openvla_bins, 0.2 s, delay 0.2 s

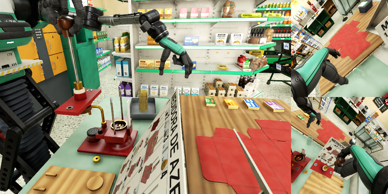R -178 -157 370, 1 91 42, 99 5 -15, 19, tips 15 29 124, 23 62 125, 7 63 125, -10 43 56, -22 42 51. L 111 -93 632, 1 91 41, -94 -13 31, 85, tips 15 3 124, 24 -97 125, 6 -96 125, -10 -40 66, -22 -40 59. Camera 1255, -1 -91 -41

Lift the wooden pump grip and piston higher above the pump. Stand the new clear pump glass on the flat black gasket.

128 127 128 128 128 128 11 128 128 128 128 128 128 128 128 128 128 128 128 128 128 128 128 137 133 128 128 128 225 128 128 128 128 128 128 128 128 128 128 128 128 128 128 128
